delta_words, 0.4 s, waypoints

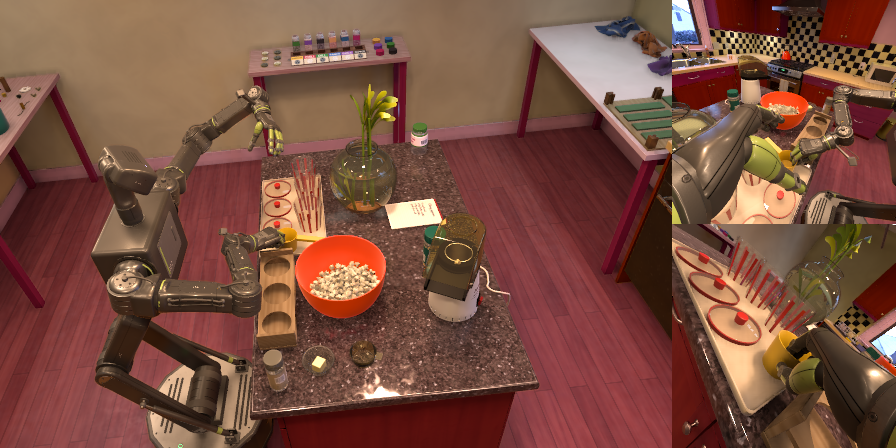R -310 1314 1371, 28 92 28, 66 -39 64, 0, tips 20 53 117, 21 66 126, 4 63 125, -10 40 66, -21 39 59. L -335 1018 1558, -30 68 -67, -80 20 57, 96, tips 15 9 124, 22 -103 125, 4 -104 126, -13 -103 121, -28 -103 103. Base. Camera 2267, -5 66 75, 100 7 0

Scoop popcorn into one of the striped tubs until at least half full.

R left 3 up 30 tipnear 1 tipright 2t501512493i500493498m500494498r500500500l500500500 L right 20 down 3 near 20 tipnear 1 ccw 6 tipleft 5t500499500i500500500m500500500r500500500l500501501 B500500500
